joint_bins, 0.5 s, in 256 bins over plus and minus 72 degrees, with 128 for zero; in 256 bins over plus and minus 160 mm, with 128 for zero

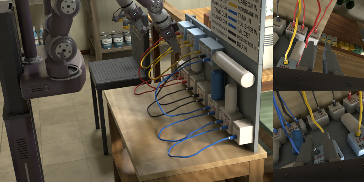R joints -7 13 20 99 14 21 5, 529 -113 315, 42 14 -89, 13 97 21, 22. L joints 9 3 26 111 17 16 -16, 469 237 297, 42 -1 -91, -12 99 -7, 22. Torso joints 764. Base. Camera 9 -1786 903, 18 90 -40, 97 -23 -6

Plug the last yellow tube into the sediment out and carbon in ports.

155 112 141 144 146 120 86 60 143 111 148 139 141 116 105 60 128 128 128 128
